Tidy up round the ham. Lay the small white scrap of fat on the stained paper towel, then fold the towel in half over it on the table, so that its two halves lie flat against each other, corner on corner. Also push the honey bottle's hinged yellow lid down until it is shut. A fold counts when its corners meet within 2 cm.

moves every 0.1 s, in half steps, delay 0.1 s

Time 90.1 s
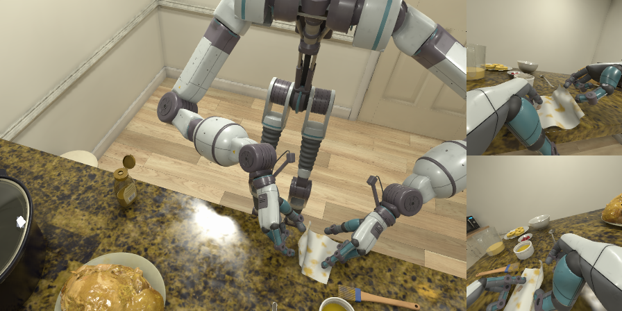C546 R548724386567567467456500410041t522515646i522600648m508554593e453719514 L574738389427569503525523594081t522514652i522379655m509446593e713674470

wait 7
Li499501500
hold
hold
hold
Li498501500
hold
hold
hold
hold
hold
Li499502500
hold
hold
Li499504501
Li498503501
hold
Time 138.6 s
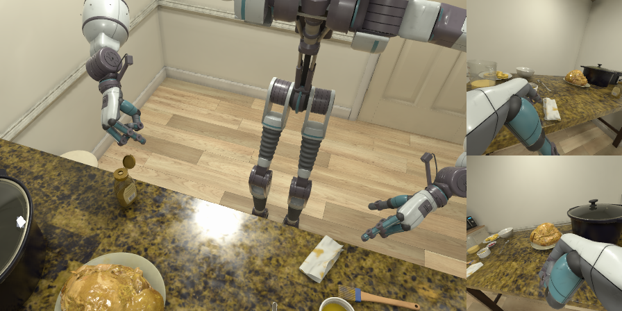C546 R434694451566570474463500407000t530555600i526560654m508554593e403616596 L602718398430569516541521589083t522514652i522374654m509446593e726630474

hold
hold
hold
hold
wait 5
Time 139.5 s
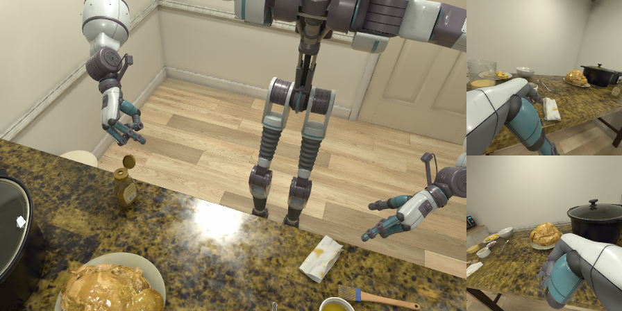C546 R434694451566571474463500407000t530555600i526560654m508554593e403616596 L602718398430569516541521589083t522514652i522374654m509446593e726630474

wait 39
R495510491
R489522480
R481534466
R474536458
R476524457
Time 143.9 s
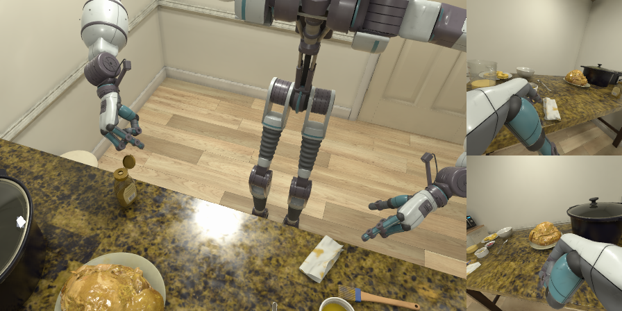C546 R433698447566570474463500407000t530555600i526560654m508554593e402621593 L602718399430569516541521589083t522514652i522374654m509446593e726630474

R478506463
R483486472
R486476477
R486476477
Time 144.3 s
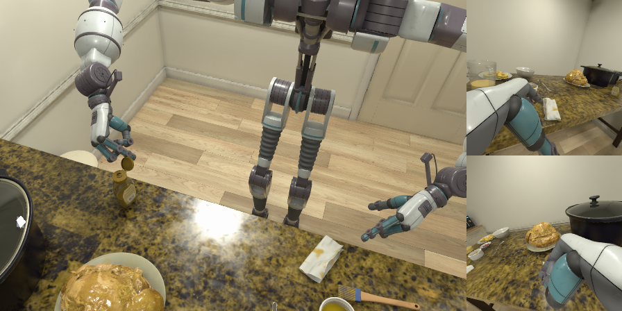C546 R428700440566570475464501407000t530555600i526560654m508554593e400630588 L601718398430569516541521589083t522514652i522374654m509446593e726630474

R483478474
R482484470
R481492468
R481502468
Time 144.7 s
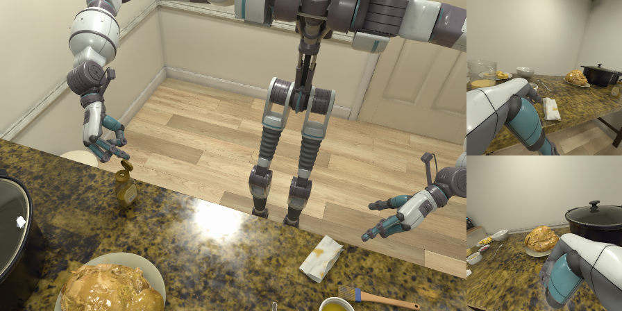C546 R425696434566570474464501407000t530555600i526560654m508554593e400634585 L602718398430569516541521589083t522514652i522374654m509446593e726630474

R481506468
R483512474
R486516477
R491518484
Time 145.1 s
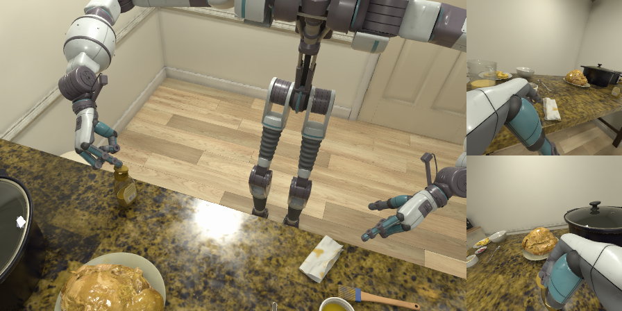C546 R421697428566570475464501407000t530555600i526560654m508554593e399640579 L602718398430569516541521589083t522514652i522374654m509446593e726630474

R495518491
R497516499
R500512500 L500500500
hold
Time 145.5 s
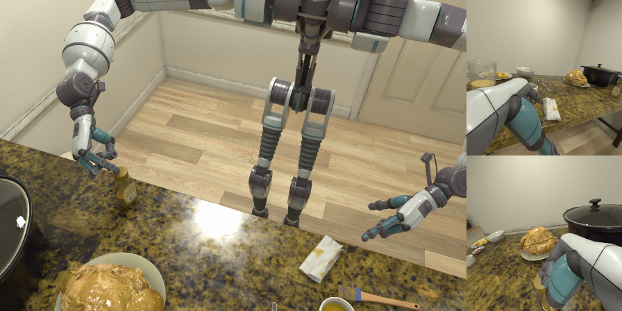C546 R420700426566570474463500407000t530555600i526559653m508554593e399644577 L602718398430569516541521589083t522514652i522374654m509446593e726630474

hold
hold
hold
R501490502
R501472504
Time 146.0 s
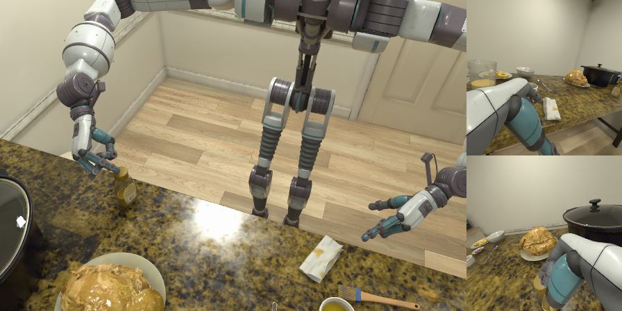C546 R420700426566570474463500407000t530555600i526559653m508554593e399644577 L602718398430569516541521589083t522514652i522374654m509446593e726630474

R497454509
R492448521
R483450544
R476452562 L501500502
